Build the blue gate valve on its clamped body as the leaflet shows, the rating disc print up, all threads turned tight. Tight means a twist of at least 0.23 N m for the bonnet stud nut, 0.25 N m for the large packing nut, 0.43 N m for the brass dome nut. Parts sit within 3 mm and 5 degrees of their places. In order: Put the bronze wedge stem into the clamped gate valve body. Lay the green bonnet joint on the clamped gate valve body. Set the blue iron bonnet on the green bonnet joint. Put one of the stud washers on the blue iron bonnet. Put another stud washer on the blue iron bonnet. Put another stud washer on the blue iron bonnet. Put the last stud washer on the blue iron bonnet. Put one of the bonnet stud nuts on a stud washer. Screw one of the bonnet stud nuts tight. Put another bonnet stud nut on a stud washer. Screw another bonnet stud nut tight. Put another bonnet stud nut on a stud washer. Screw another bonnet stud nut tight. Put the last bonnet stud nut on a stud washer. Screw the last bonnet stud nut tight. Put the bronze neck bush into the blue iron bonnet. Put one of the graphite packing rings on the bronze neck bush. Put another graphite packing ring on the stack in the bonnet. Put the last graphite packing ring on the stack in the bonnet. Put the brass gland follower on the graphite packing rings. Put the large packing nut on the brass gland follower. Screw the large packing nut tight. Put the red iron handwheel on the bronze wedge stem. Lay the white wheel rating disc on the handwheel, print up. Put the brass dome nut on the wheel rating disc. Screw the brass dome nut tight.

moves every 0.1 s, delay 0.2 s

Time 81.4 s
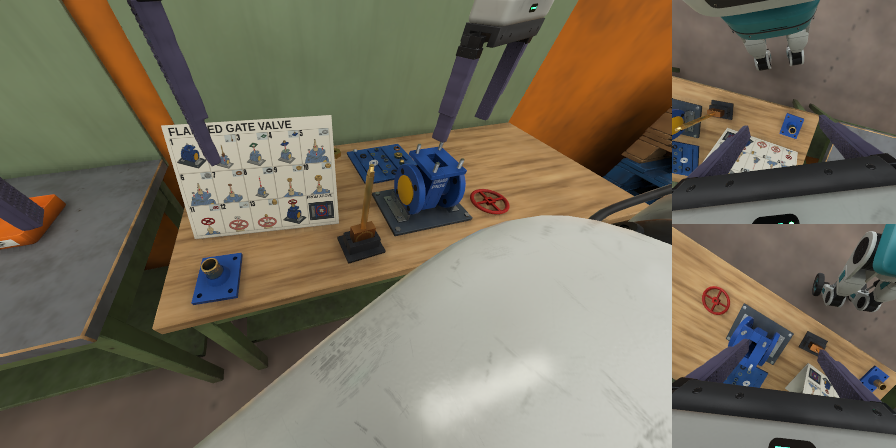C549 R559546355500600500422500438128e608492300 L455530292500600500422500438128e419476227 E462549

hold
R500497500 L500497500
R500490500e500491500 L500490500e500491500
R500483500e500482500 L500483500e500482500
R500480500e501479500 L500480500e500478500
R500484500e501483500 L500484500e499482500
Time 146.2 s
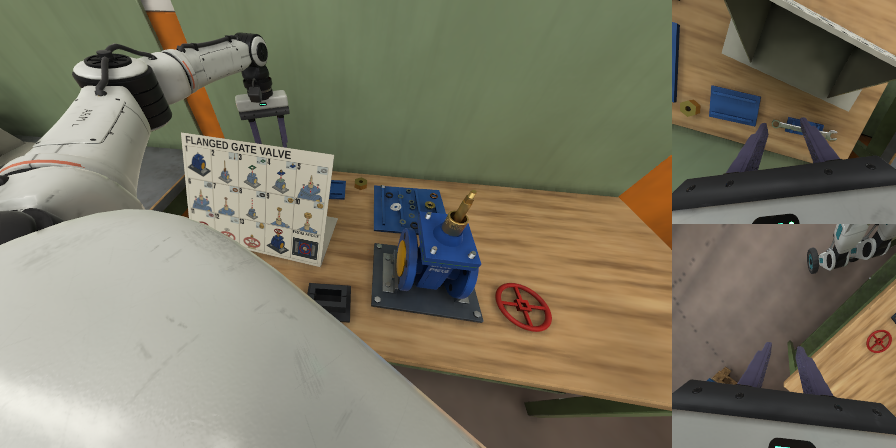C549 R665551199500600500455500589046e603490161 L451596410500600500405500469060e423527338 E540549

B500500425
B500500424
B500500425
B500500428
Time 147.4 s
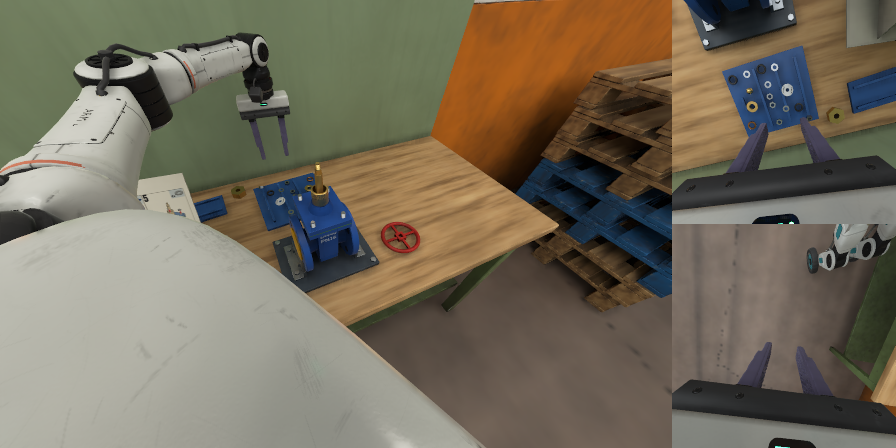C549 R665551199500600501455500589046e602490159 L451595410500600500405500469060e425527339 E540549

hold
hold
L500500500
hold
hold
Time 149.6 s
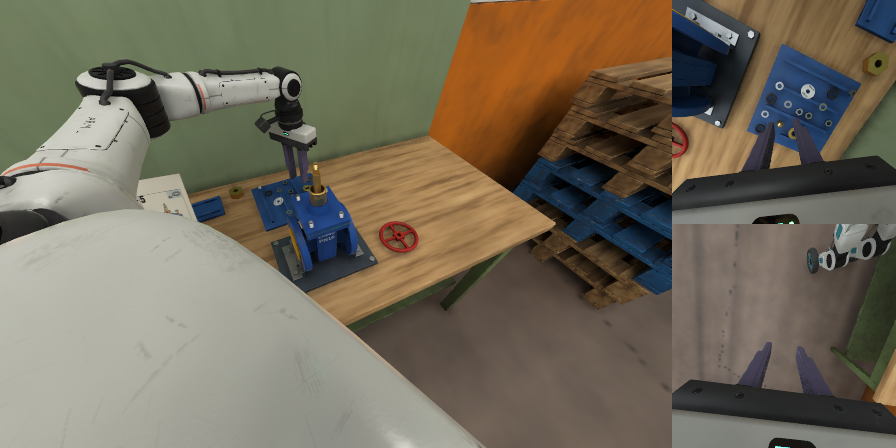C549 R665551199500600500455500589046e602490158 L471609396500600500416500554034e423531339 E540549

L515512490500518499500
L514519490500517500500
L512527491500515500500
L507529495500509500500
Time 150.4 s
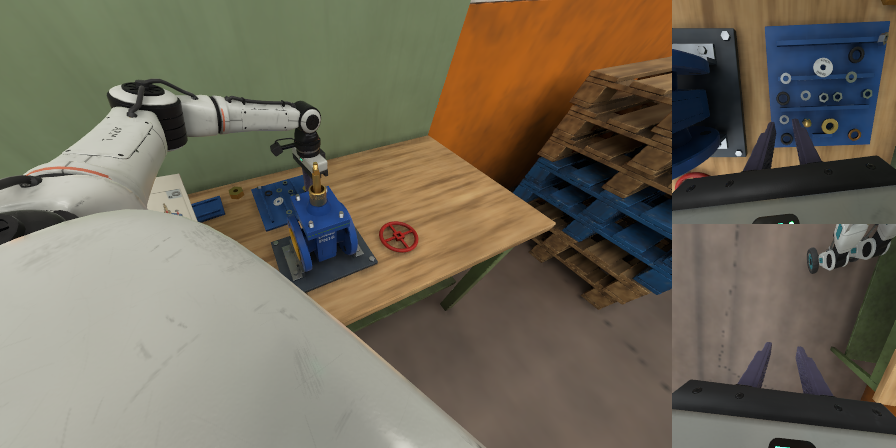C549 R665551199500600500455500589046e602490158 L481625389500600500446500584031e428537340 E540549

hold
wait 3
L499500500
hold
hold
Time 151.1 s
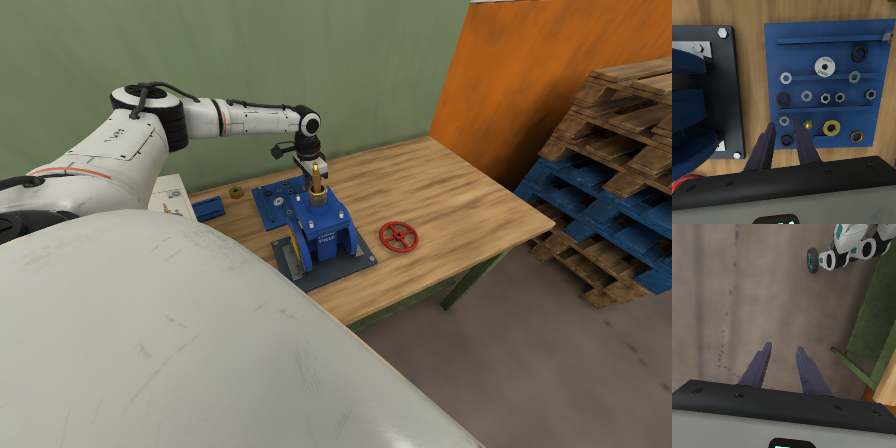C549 R665551199500600500455500589046e602490158 L481626389500600500445500584031e428537340 E540549

hold
L499507500e501499500
L498514500e503501501
L499515500
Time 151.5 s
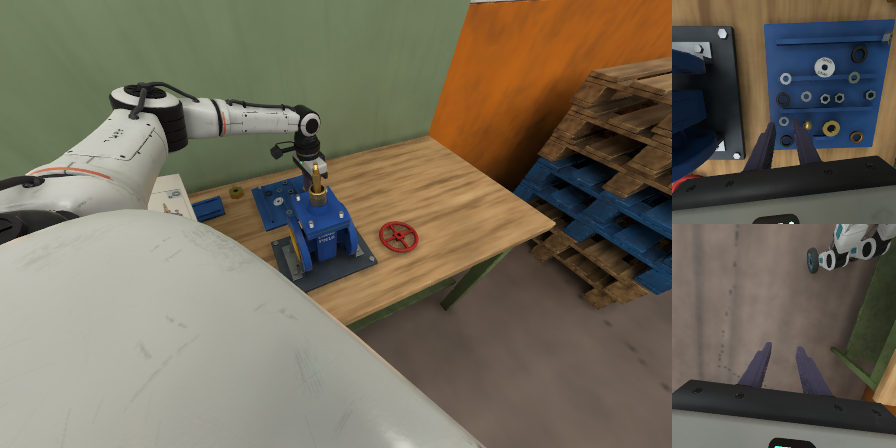C549 R665551199500600500455500589046e602490158 L481626389500600500445500584031e428537340 E540549

L499512499
L499507500
L500503500
L500501500
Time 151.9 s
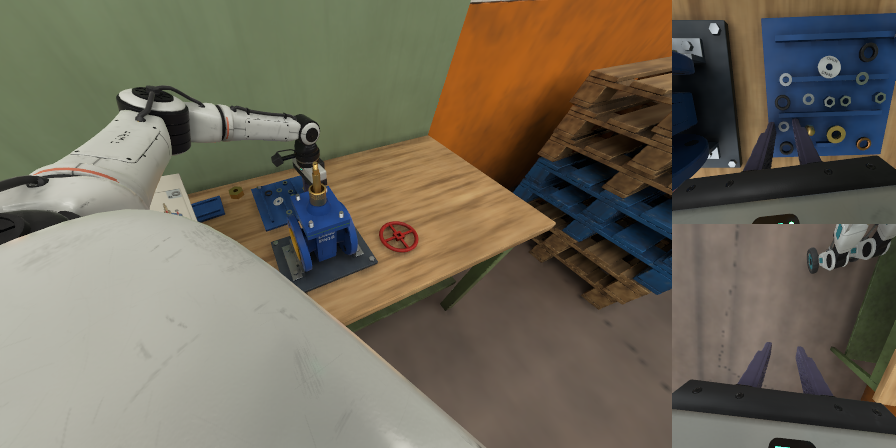C549 R665551199500600500455500589046e601490158 L480632389500600500445500584031e429538341 E540549

L500501500500500500485
hold
hold
hold
hold
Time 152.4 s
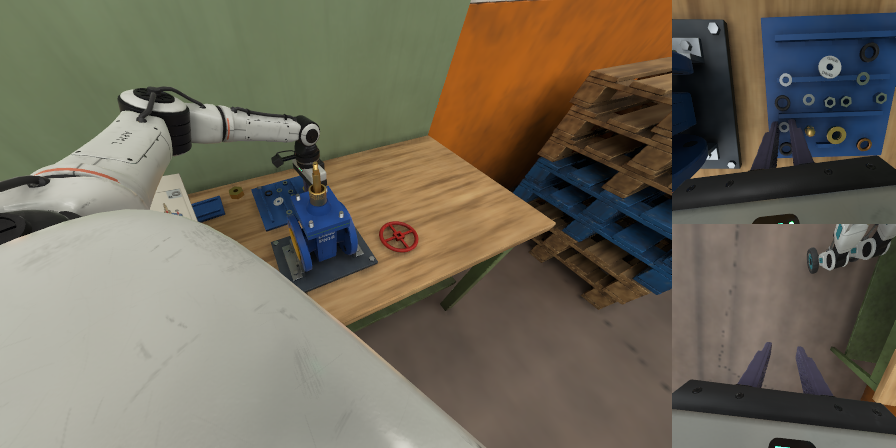C549 R665551199500600500455500589046e602490159 L480632389500600500445500584019e429538341 E540549

hold
L500495500
L500487500
L501475498
L502466495
L505457491
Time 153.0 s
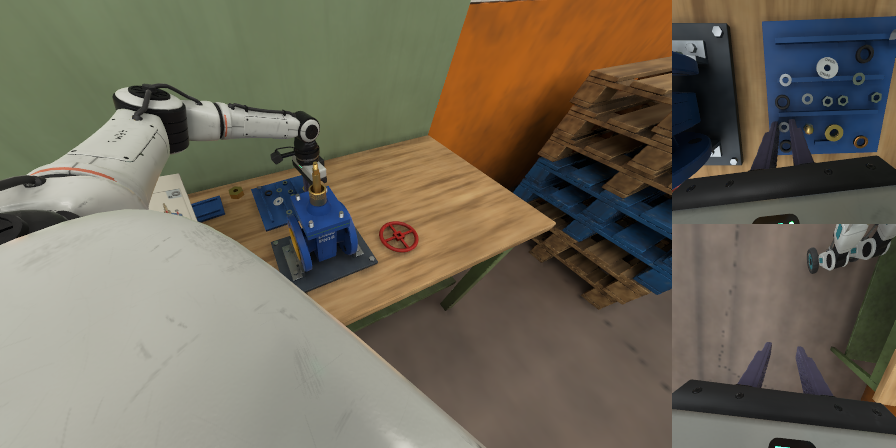C549 R665551199500600500455500589046e601490158 L480629389500600500445500584019e428537340 E540549

L506452487
L507449484e493482497
L507450483
L508451482
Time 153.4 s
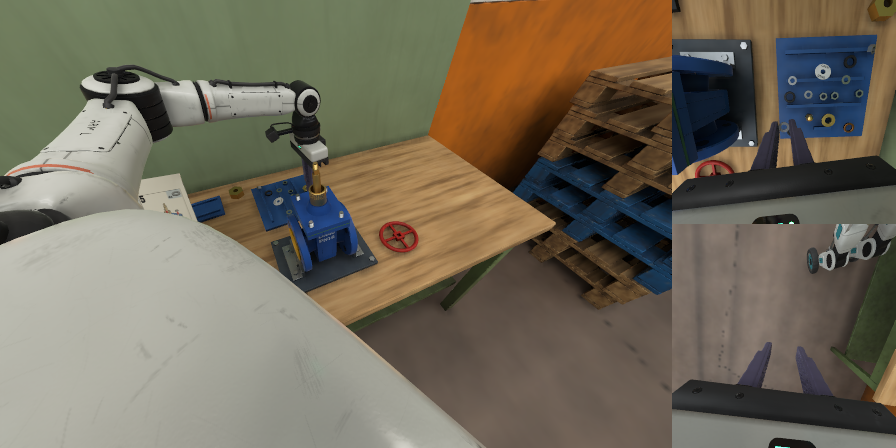C549 R665551199500600500455500589046e602490158 L482609385500600501445500584019e423532339 E540549

L508451481
L508451479
L510453477
L512457473e505484500
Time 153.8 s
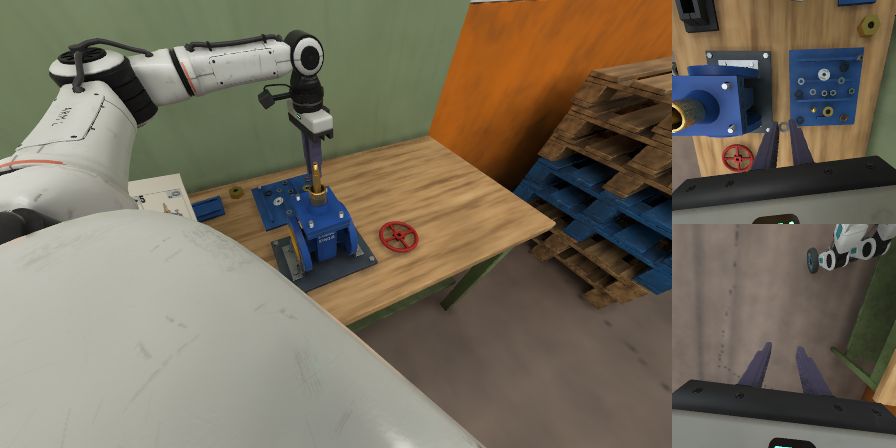C549 R665551199500600500455500589046e602490158 L486587377500600501445499584019e421526338 E540549

L514462469e506484500
L515472466e506488500
L514486468
L508503480
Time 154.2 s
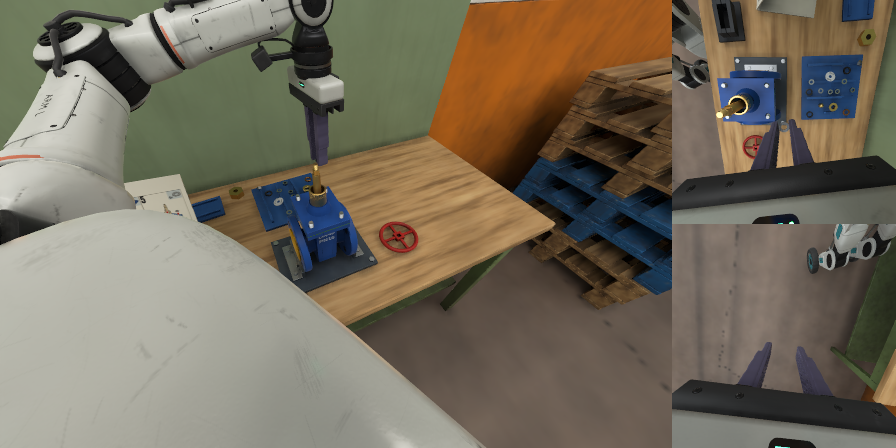C549 R665551199500600500455500589046e602490159 L491570364500600501445499584019e422520337 E540549

L503515493
L500514500
hold
hold
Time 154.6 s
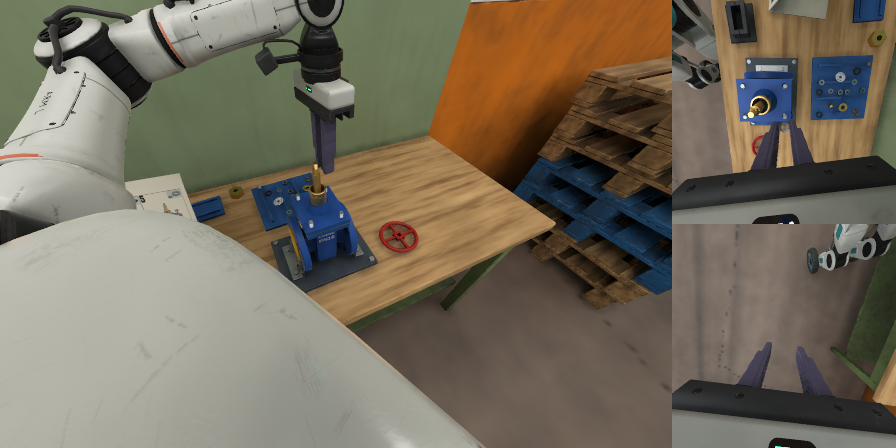C549 R665551199500600500455500589046e602490159 L494571357500600500445500584019e423519337 E540549

L500500500
hold
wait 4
L499506500
L499513500
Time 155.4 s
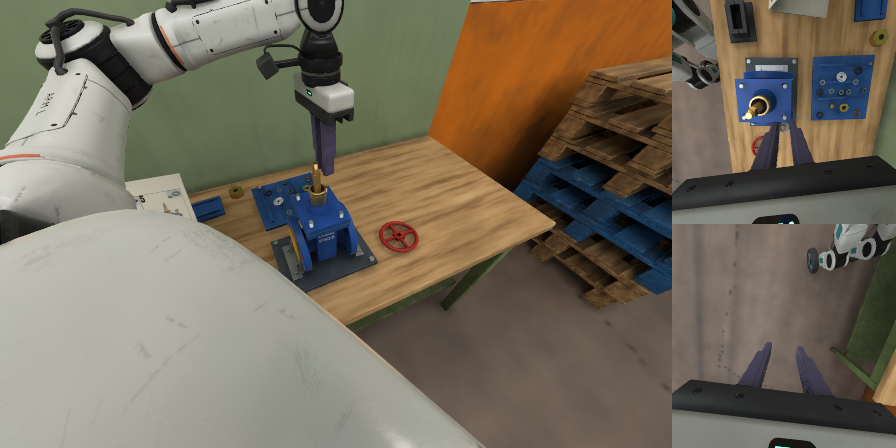C549 R665551199500600500455500589046e601490159 L494572357500600500445500584019e423519338 E540549

L499519500
L499522500
L499520500
L500515500
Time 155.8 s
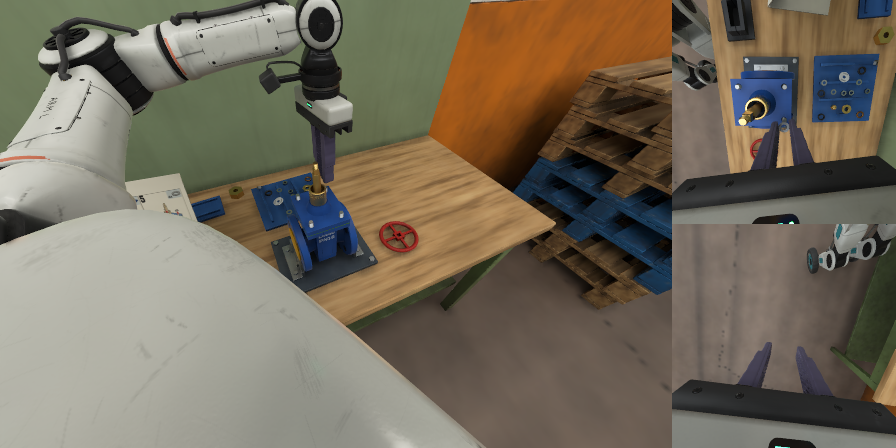C549 R665551199500600500455500589046e601490159 L494578357500600500445500584019e422521337 E540549

L500510500
L500508500
L500508500
L500508500
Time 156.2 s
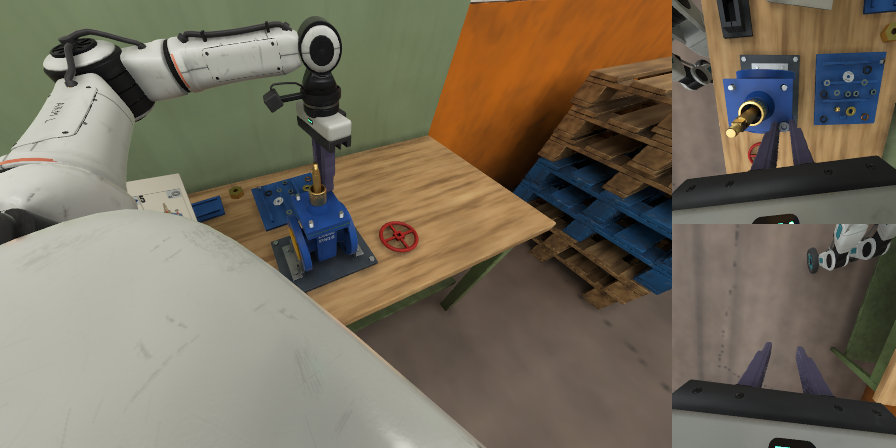C549 R665551199500600500455500589046e601490159 L494584358500600500445500584019e421523338 E540549

L500505500
hold
hold
L500500500500500500510
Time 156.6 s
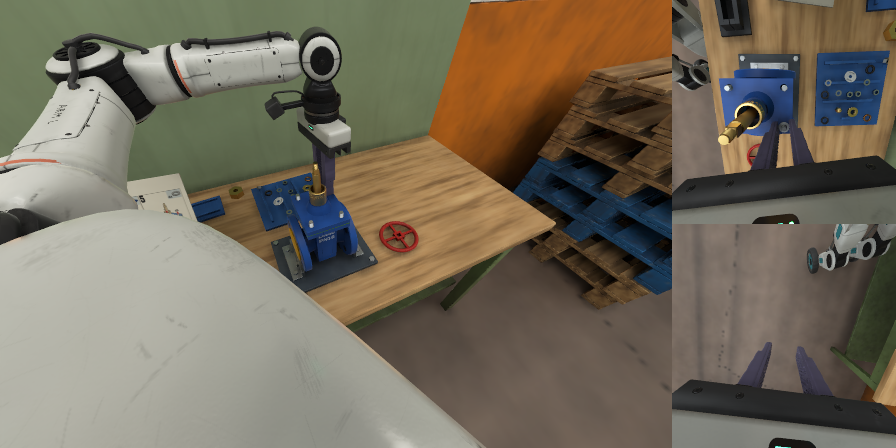C549 R665551199500600500455500589046e601490159 L494587358500600500445500584019e421524338 E540549

hold
hold
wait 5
L500491500
L498481502
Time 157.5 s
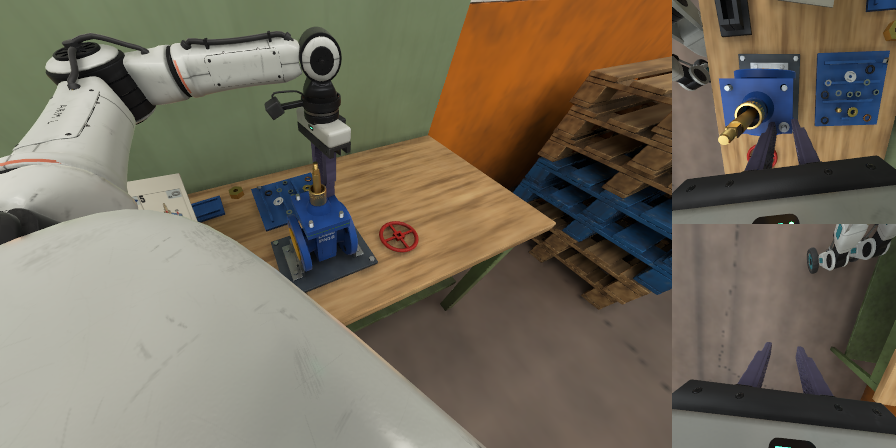C549 R665551199500600500455500589046e601490159 L494587358500600500445500584029e421524338 E540549

L491475510e496490497
L483477520
L474489529
L469503535
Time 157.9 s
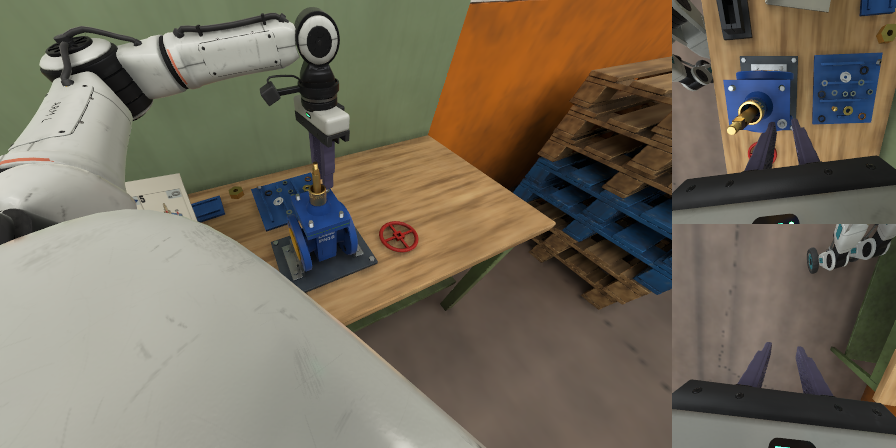C549 R665551199500600500455500589046e601490159 L492580359500600500445500584029e421522337 E540549

L467514537
L468520537
L471527533
L474532530
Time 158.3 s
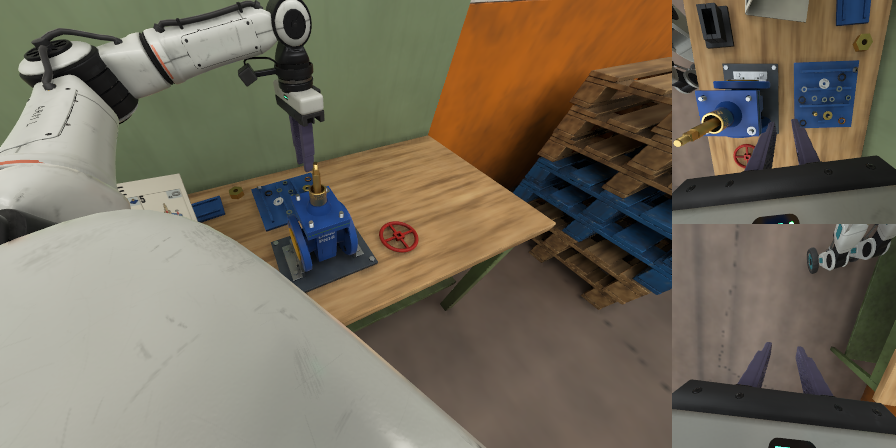C549 R665551199500600500455500589046e602490158 L479580373500600500445501584029e416524335 E540549

L475536529
L476537528
L475535529e504504502
L474532531
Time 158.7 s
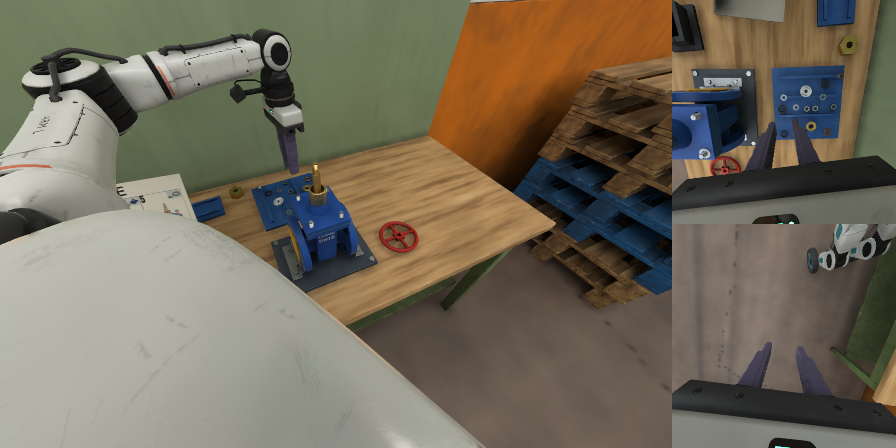C549 R665551199500600500455500589046e602490158 L467593387500600499445501584029e414528334 E540549

L473529532
L473530531
L477532527
L483534521
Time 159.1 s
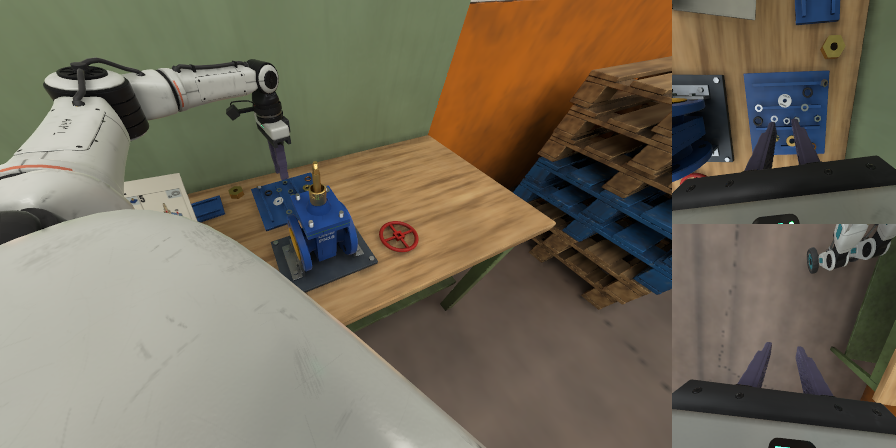C549 R665551199500600500455500589046e601490159 L455607400500600499445501584029e417531336 E540549

L491531511
L498524504
L501513501
hold
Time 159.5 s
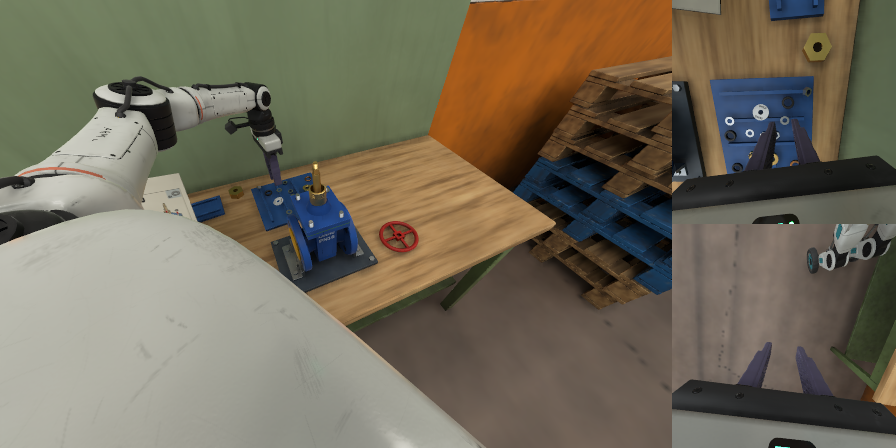C549 R665551199500600500455500589046e601490158 L447621408500600499445501584029e424536339 E540549

hold
hold
hold
L501507500
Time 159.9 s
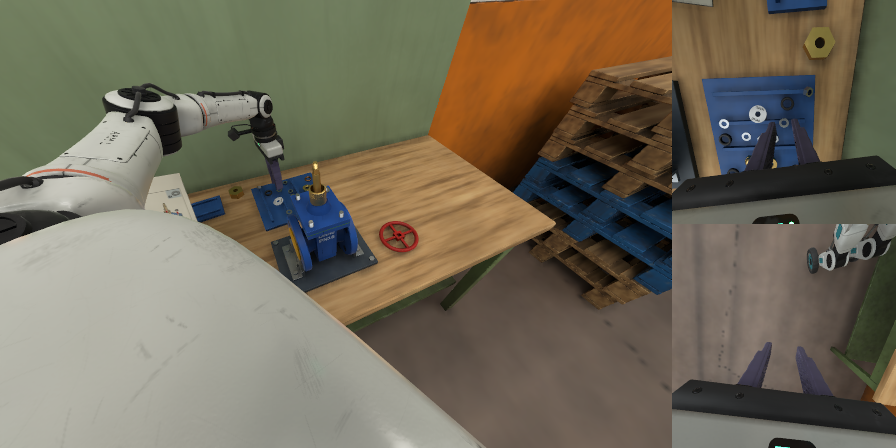C549 R665551199500600500455500589046e601490159 L448624409500600500445500584029e425538339 E540549

L501513500
L501514500
L500511500
L500507500
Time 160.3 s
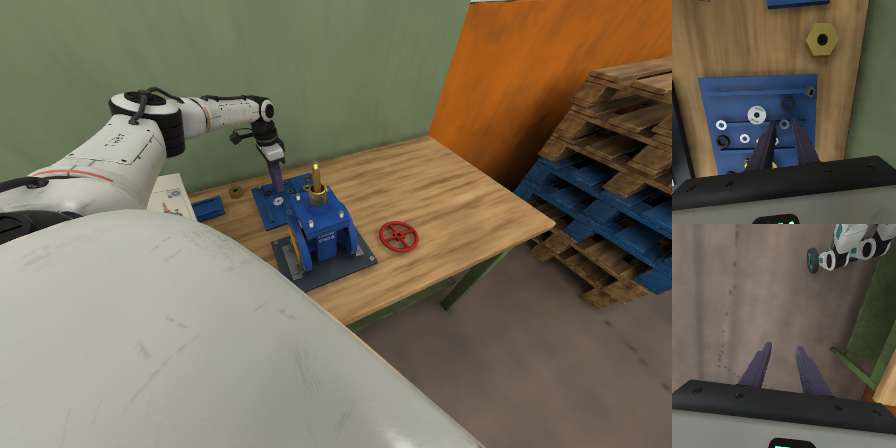C549 R665551199500600500455500589046e601490159 L448628409500600500445500584029e426539340 E540549

hold
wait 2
L500501501500500500487
hold
hold
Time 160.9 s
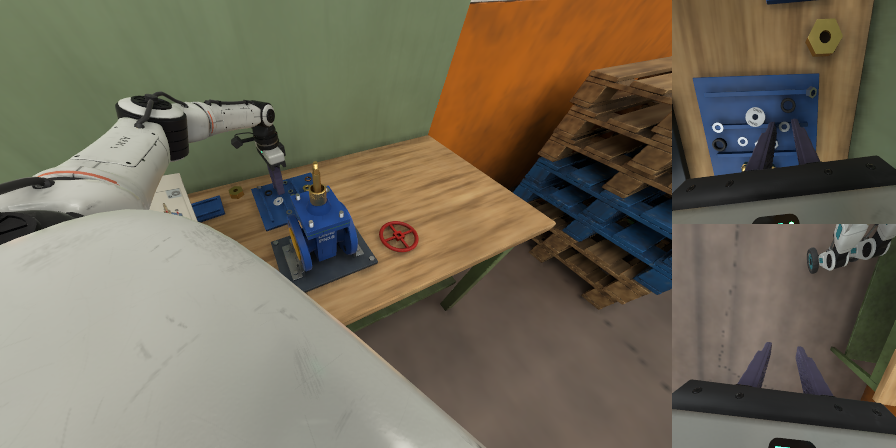C549 R665551199500600500455500589046e601490159 L448630409500600500445500584029e427541340 E540549

L500501500
hold
hold
L500494500
L500486499
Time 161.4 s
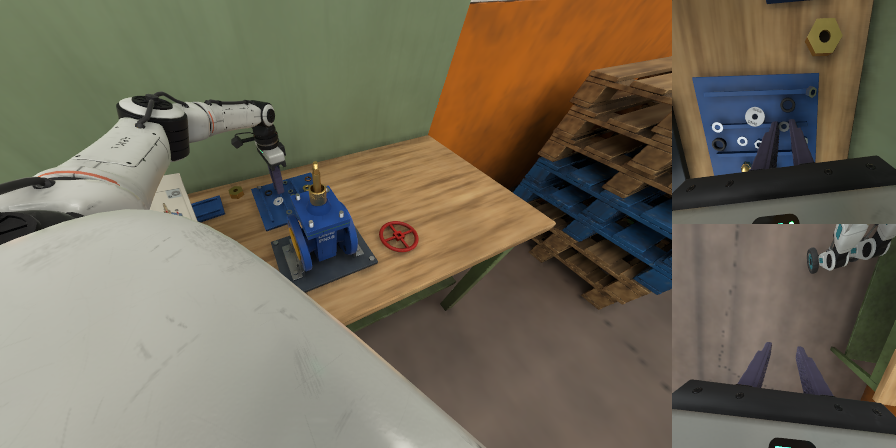C549 R665551199500600500455500589046e601490159 L448630409500600500445500584019e427541340 E540549

L500475494
L500467486e477480493
L502462475
L504461465499500500500
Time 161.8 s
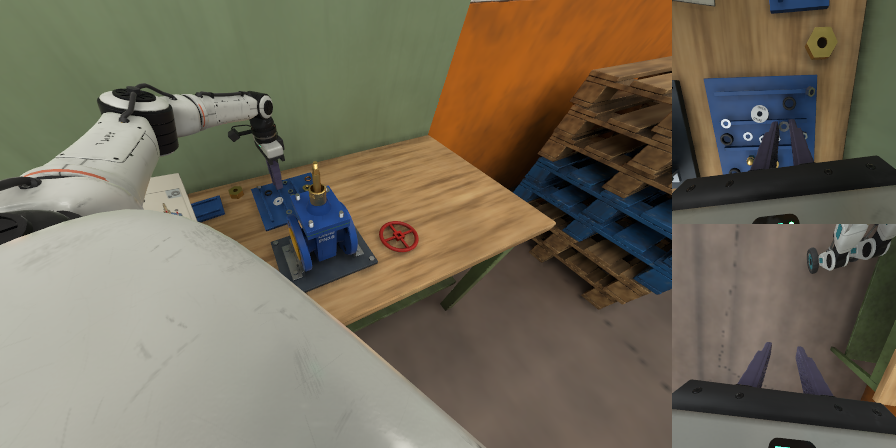C549 R665551199500600500455500589046e601490158 L448624408500600500445500584019e424538339 E540549

L505462460
L505463458
L506464457
L506464457
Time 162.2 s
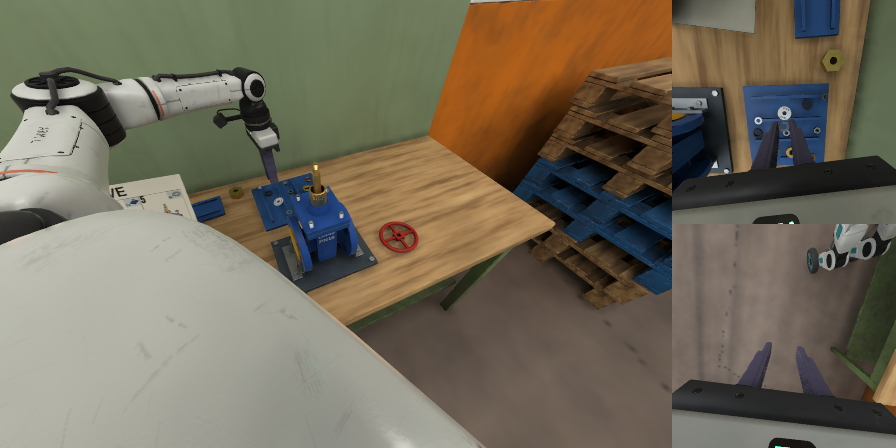C549 R665551199500600500455500589046e602490158 L450606392500600501445499584019e409532331 E540549

L506464458
L507464458
L511465458
L516468458
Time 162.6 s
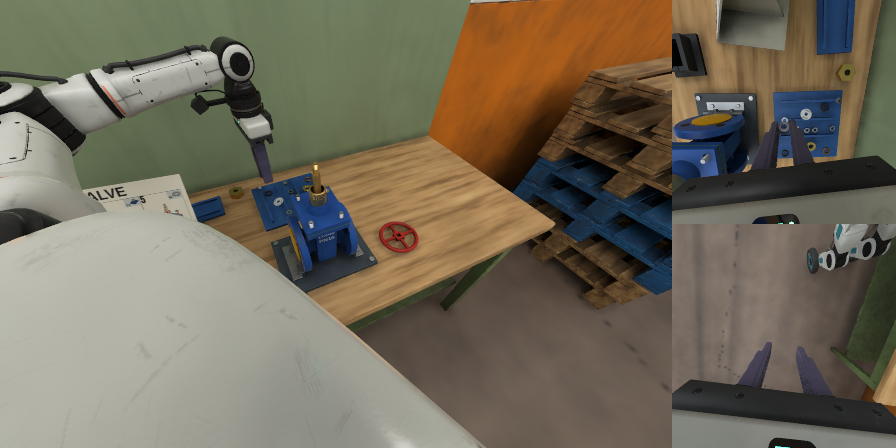C549 R665551199500600500455500589046e602490158 L453590374500600501445499584019e399531323 E540549

L524472459
L530475460
L535478461
L537479462
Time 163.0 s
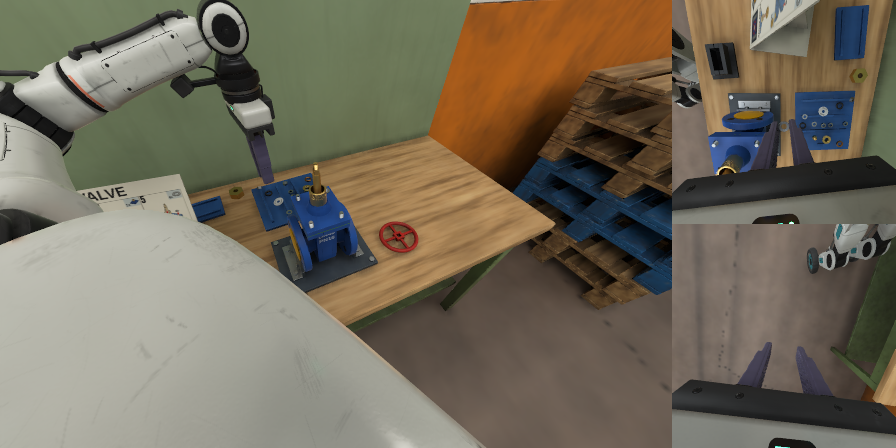C549 R665551199500600500455500589046e602490158 L461577356500600501445499584019e397531321 E540549

L537480462e524482517
L537481462
L536489465
L533501469
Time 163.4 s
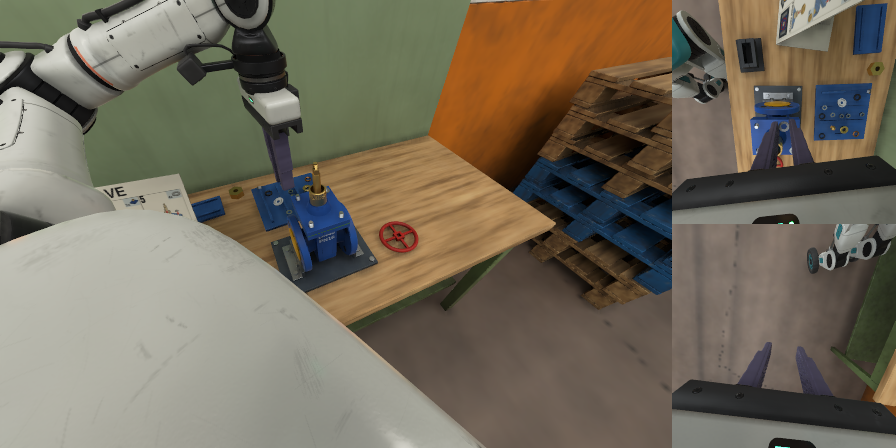C549 R665551199500600500455500589046e602490158 L477568340499600501445499584019e405525328 E540549

L521513481
L508520493
L501514499
L500505500
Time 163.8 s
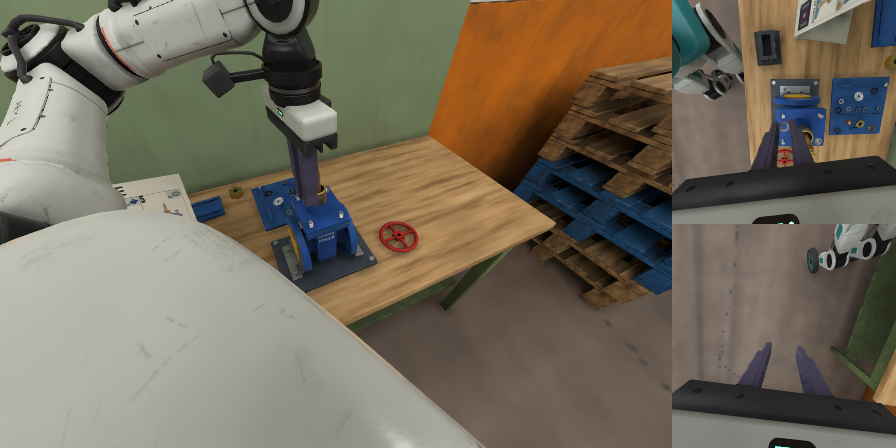C549 R665551199500600500455500589046e601490159 L488570330499600500445499584019e415520334 E540549

hold
hold
hold
hold
